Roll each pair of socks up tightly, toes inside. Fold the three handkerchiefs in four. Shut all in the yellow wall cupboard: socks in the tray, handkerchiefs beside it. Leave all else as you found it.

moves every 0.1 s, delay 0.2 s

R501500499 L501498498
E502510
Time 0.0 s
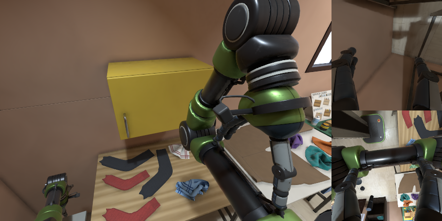C532 R540555297500600500476500597126t500425646i512574647m488574647e528579343 L355724360473588540518545413126t500575645i512426647m488426647e409634285 E486532

E507534
E514563
E518582
E518580
E512557
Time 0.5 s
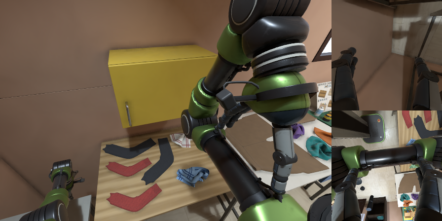C536 R539555294500600500477500597126t500425646i512574647m488574647e527579340 L355724360474588540516545412126t500575645i512426647m488426647e408633284 E488538

hold
hold
hold
hold
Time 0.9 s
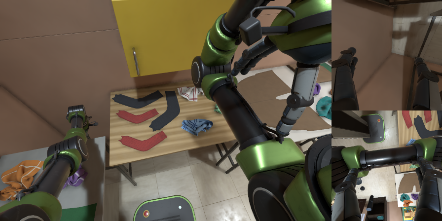C553 R543550297500600500485500599126t500425646i512574647m488574647e535574343 L365719376477588542510545411126t500575645i512426647m488426647e412628296 E491554

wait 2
R502498495493500499500t500501500 L499494502502498501500t500499500i500501500m500501500
R502497492486500498500 L498490506504496501500
R503496490480500497500t500504501i500497501m500497501 L497486509505495501500t500496501i500504501m500504501
R502495490478500496500t500501500i500498500m500498500 L496485510505494501500t500499500i500501500m500501500
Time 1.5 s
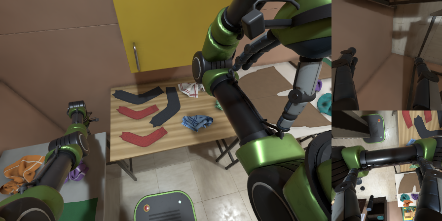C555 R544549296500600499485501599126t500425646i512574647m488574647e536574344 L365718377477588542510545411126t500575645i512426647m488426647e412628297 E491554

R502494491477500496500t500504501i500497501m500497501 L496484509505495501500t500496501i500503501m500503501
R502493491477500496500t500500499i500499499m500499499 L496484509506494501500t500500499i500499500m500499500
R502492492477500496500t500504501i500498501m500498501 L496484508506494501500t500497501i500503501m500503501
R502490493477500496500t500500499i500499499m500499499 L496483508506494501500t500500499i500501499m500501499
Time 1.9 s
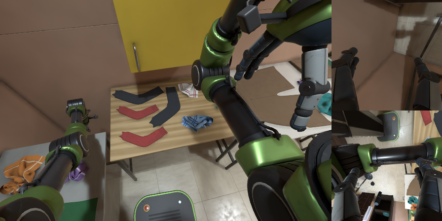C555 R544548293504597475485525596126t500428646i512571647m488571647e536581342 L364714380473585545515550415126t500572646i512429647m488429647e413628297 E491554

R502489495477500496500t500503501i500498501m500498501 L496483508505495501500t500496502i500503501m500503501
R501489496477500496500t500499499i500499499m500499499 L496483508505495501500t500500499i500500499m500500499
R501489498477500496500t500503500i500499500m500499500 L497483508505494501500t500497501i500502501m500502501
R501488499477500496500t500499499i500500499m500500499 L497483508506494500500t500501499i500501499m500501499
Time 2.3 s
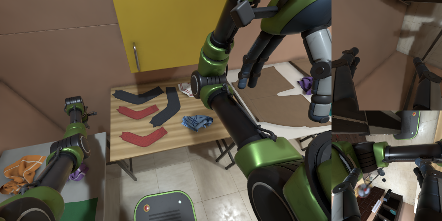C555 R545545290509587451487550586122t500430646i512569647m488569647e537590340 L362709384469582549520556419122t500570646i512431647m488431647e413630296 E491554

R501488500477500496500t500504501i500498501m500498501 L498483508506494500500t500497501i500503501m500503501
R500487501478500496500t500499500i500501500m500501500 L498483507506495500500t500500499i500500499m500500499
R500487503478500496500i500499500m500499500 L498483507506494501500t500496501i500502501m500502501
R500487504477500497500i500501499m500501499 L498483506505494500500t500500499i500500499m500500499
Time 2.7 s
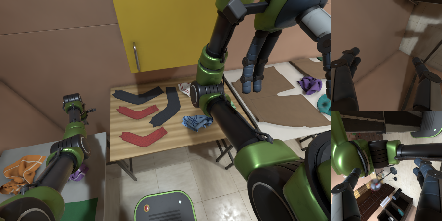C555 R545540290512570430490571570119t500432646i512568647m488568647e537599337 L361704387466579551525560424119t500568646i512433647m488433647e413630295 E491554

R500487506477500497500t500504501i500498501m500498501 L498483506505494500500t500496501i500503501m500503501
R499488507477500496500t500501499i500499499m500499499 L498483506505495500500t500501499i500500499m500500499
R499488509477499496500t500505501i500496501m500496501 L498483505506495500500t500497500i500502500m500502500
R499488510477499496500t500500499i500499499m500499499 L499483505506494500500t500501499i500500499m500500499
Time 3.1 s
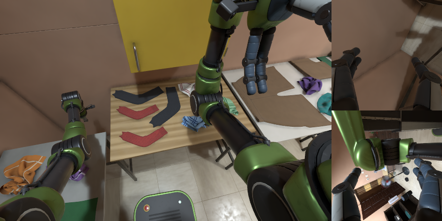C555 R545536291515549414493587549119t500432646i512568647m488568647e538608333 L360698389462575554530565430115t500566646i512434647m488434647e414631295 E491554

R499489511477500496500t500504501i500498501m500498501 L499483504506494499500t500497500i500502500m500502500
R498490512477500496500t500508501i500494501m500494501 L500484504505494499500t500501499i500500499m500500499
R498491513477500496500t500501500i500499500m500499500 L500485503505494499500t500497500i500502500m500502500
R498492514478500496500t500503500i500497500m500497500 L500485503505494499500t500501500i500499500m500499500
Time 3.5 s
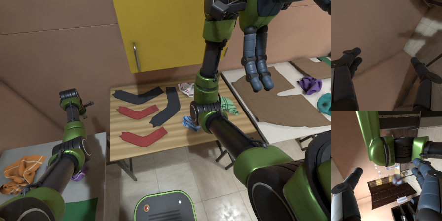C555 R544531294517525405497597524113t500435646i512565647m488565647e538617328 L359693391459572556534569436112t500565646i512436647m488436647e414632294 E491554

R498494513478500496500t500495499i500502499m500502499 L500485503505494499500t500501500i500500499m500500499
R498495513477500496500t500497499i500503499m500503499 L501485503505494499500t500500499i500500499m500500499
R498497512477500496500t500501500i500499500m500499500 L501487502505494499500t500495501i500503501m500503501
R498498512477500496500t500500499i500499499m500499499 L502487501505494498500t500499500i500501500m500501500
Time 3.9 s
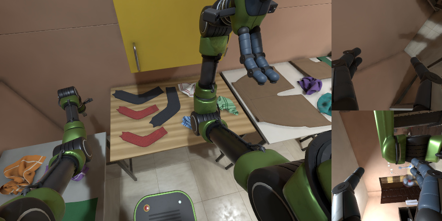C555 R543528299517499402502600499106t500439647i512562648m488562648e540626322 L359688393456569557539572443111t500564646i512436647m488436647e415632293 E491554

R498499512477500496500t500504501i500496501m500496501 L502488500504494498500i500501500
R498500512477500496500t500499499i500499499m500499499 L502488500504494498500t500501500
R498501512477500496500 L502490499504494498500t500496501i500503501m500503501
R498502512478500496500i500501499m500501499 L503491499504493497500t500499500i500502500m500502500
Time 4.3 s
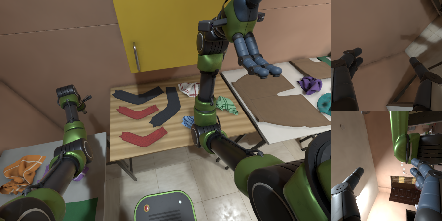C555 R542526304517472405507596473107t500438646i512561647m488561647e541635312 L359684394453567557544574450107t500562646i512438647m488438647e415633292 E491554

R498503513477499496500t500501500i500501500m500501500 L504492499504493497500t500497501i500504501m500504501
R498504514477499496500t500501500i500499500m500499500 L504491499503493497500t500500499i500501500m500501500
R498506515477500496500t500502500 L504491498503494497500t500497500i500503500m500503500
R497507516478500496500t500501500 L504491498503494497500t500500499i500500499m500500499
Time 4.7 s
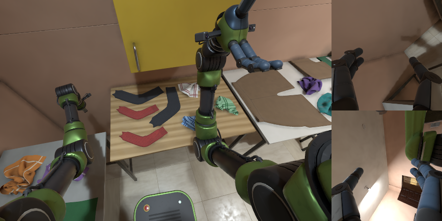C555 R541526308515448416511585449107t500437645i512561646m488561646e543643302 L359681394451566556550575456103t500561646i512440647m488440647e416634292 E491554

R496508518478500496500t500505501i500496501m500496501 L504492498504494497500t500497500i500503500m500503500
R496509521477500496500t500501500i500499500m500499500 L505492498504494497500t500501500i500499500m500499500
R495511523477500496500t500504501i500496501m500496501 L505492498503494497500t500500499m500499500
R495513525477500496500t500499500i500501500m500501500 L505491498503494496500t500501500i500501500m500501500
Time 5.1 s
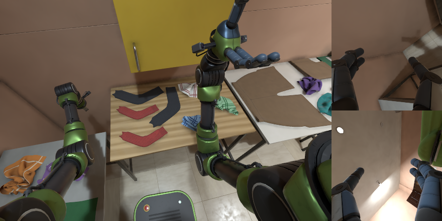C555 R540528315513427432515569429103t500440646i512560646m488560646e545650290 L361679393449566555556574463099t500559646i512442647m488442647e416635291 E491554

R494515528477499496500t500503500i500497500m500497500 L505492498503494496500t500496500i500504500m500504500
R494517530477499496500t500500499i500499500m500499500 L506492498503494496500t500499500i500502500m500502500
R493520532477499495500t500504500i500497500m500497500 L506492498503494496500t500495500i500502500m500502500
R493523533478500495500t500499500i500501500m500501500 L507492498503494496500t500500499i500500499
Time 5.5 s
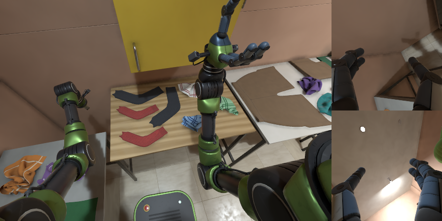C555 R537531324509412454518547414099t500442646i512558647m488558647e547654279 L362676393448566554561573470098t500558646i512443647m488443647e417636290 E491554

R493527533478500495500t500499500i500499500m500499500 L507492497503494496500t500501500i500500499m500500499
R493529533477500496500t500500499i500501500m500501500 L507493497503494496500t500501500i500501500m500501500
R493532532477500496500t500505500i500497500m500497500 L507493497503494496500
R493535531477500496500t500502500i500498500m500498500 L507493497503494496500t500499500m500501500
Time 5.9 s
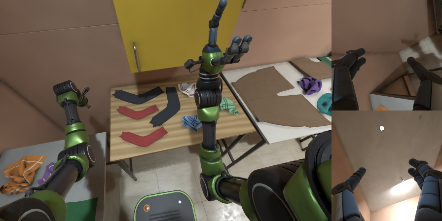C555 R535538336504403478520523405096t500443646i512556647m488556647e549657270 L364674393447567552566571476094t500556645i512445646m488445647e418637290 E491554

R493538530477499495500t500505501i500496500m500496500 L507493496503494496500t500498500m500501500
R493540529477499495500t500499500i500501500m500501500 L508493496503494496500t500499500
R493542527477499495500t500499500i500499500m500499500 L508493496503494495500t500496500i500504500m500503500
R493544526478500495500t500499500 L509493496502494495500t500498500i500502500m500502500
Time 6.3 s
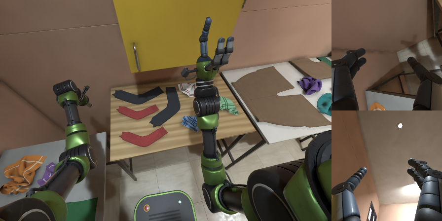C555 R532550347499400504521496402091t500446646i512554647m488554647e550658261 L366672392447568551571568484093t500556645i512446647m488446646e419638289 E491554

R493547524478500495500t500504500i500497500m500497500 L509494496502494495500t500495500i500503500m500504500
R494548522478500495500t500501500i500498500m500498500 L510494496502494495500t500499500i500501500m500501500
R494550520477500495500t500504500i500497500m500497500 L510494496502494495500
R495551518477500495500t500500499i500499500m500499500 L510494496502495495500
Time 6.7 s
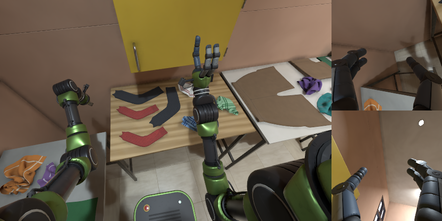C555 R529564357493405529520470407090t500447646i512553647m488553647e552659253 L369670391447569549576565490088t500553645i512448647m488448646e420639288 E491554

R495553517477499495500t500503500i500498500m500498500 L510494496502495495500
R495553516477499495500t500501500i500500499m500500499 L511495495502495495500t500499500i500501500m500501500
R495554515477499495500t500499500i500499500m500499500 L511495495502494495500
R495550513479500496500 L511496495501495495500
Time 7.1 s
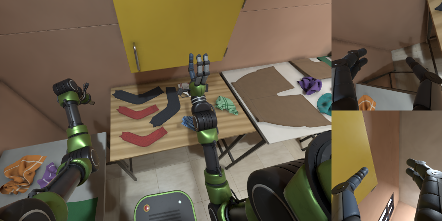C555 R527582365488416553518446418085t500449645i512551647m488551647e554658246 L372669390448571547580560497087t500552645i512449647m488449646e420640287 E491554

R497536509484500497500 L508497497501496496500i500501500
R498519504
hold
L501499499
